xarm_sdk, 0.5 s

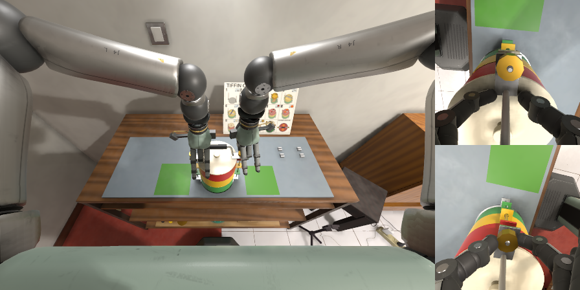R 457 -96 231, -3 0 -100, -96 -29 3, 19, tips 0 -19 144, 23 88 141, 0 17 146, -23 85 143. L 456 58 220, 2 0 -100, 100 1 2, 24, tips 0 22 142, 23 -100 131, 0 -20 144, -23 -96 135. Base. Head 0 52. Camera 127 0 699, 61 0 -79, 0 -100 0
right.set_servo_cartesian([457.2, -96.4, 230.8, 178.5, 0.4, -73.4])
right.set_gripper_position(127)
right.move_thumb(0.0, -19.3, 143.5)
right.move_index(23.0, 87.7, 140.8)
right.move_middle(0.0, 17.3, 145.8)
right.move_ring(-23.0, 84.8, 142.7)
left.set_servo_cartesian([455.6, 58.2, 220.5, 179.1, 0.1, 90.6])
left.set_gripper_position(160)
left.move_thumb(0.0, 21.5, 142.3)
left.move_index(23.0, -100.2, 131.4)
left.move_middle(0.0, -20.0, 143.7)
left.move_ring(-23.0, -96.2, 134.7)
base.move(0.0, 0.0, 0.0)
head.move(-0.1, 52.0)

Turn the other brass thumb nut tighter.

right.set_servo_cartesian([458.4, -95.6, 230.2, 178.4, 0.5, -76.6])
right.set_gripper_position(26)
right.move_thumb(0.0, 5.3, 131.2)
right.move_index(23.0, 87.6, 140.9)
right.move_middle(0.0, -21.5, 123.0)
right.move_ring(-23.0, 89.3, 139.5)
left.set_servo_cartesian([454.5, 59.3, 209.7, 179.9, -0.2, 90.6])
left.set_gripper_position(238)
left.move_thumb(0.0, 27.5, 145.0)
left.move_index(23.0, -100.3, 131.6)
left.move_middle(0.0, -25.8, 146.5)
left.move_ring(-23.0, -100.6, 130.6)
base.move(-0.1, 0.0, 0.0)
head.move(0.0, 52.0)
